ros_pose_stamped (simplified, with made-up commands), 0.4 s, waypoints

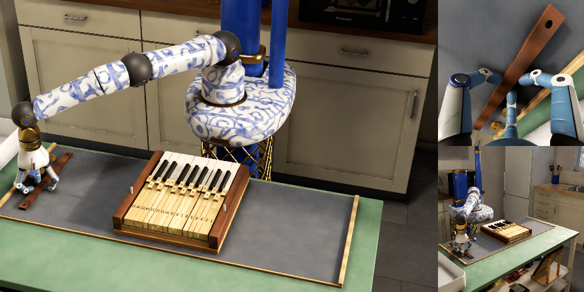R 542 -425 11, -1 0 -100, -2 -100 0, 28, tips 0 -24 134, 19 12 133, -17 11 134. Base. Camera 1908 507 1197, -80 -23 -55, -27 96 1
pose: {position: {x: 0.5415, y: -0.4254, z: 0.0106}, orientation: {x: 1.000, y: -0.008, z: -0.006, w: 0.001}}
gripper: {position: 0.0281}
thumb: {thumb_x: 0.0000, thumb_y: -0.0240, thumb_z: 0.1337}
index: {index_x: 0.0188, index_y: 0.0119, index_z: 0.1330}
middle: {middle_x: -0.0167, middle_y: 0.0109, middle_z: 0.1339}
base: {forward: 0.0000, left: 0.0000, turn_left: 0.000}

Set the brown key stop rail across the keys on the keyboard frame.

pose: {position: {x: 0.5415, y: -0.4254, z: 0.0086}, orientation: {x: 1.000, y: -0.003, z: -0.005, w: 0.000}}
gripper: {position: 0.0021}
thumb: {thumb_x: 0.0000, thumb_y: -0.0085, thumb_z: 0.1236}
index: {index_x: 0.0011, index_y: 0.0000, index_z: 0.1196}
middle: {middle_x: -0.0007, middle_y: 0.0004, middle_z: 0.1190}
base: {forward: 0.0001, left: 0.0000, turn_left: 0.001}
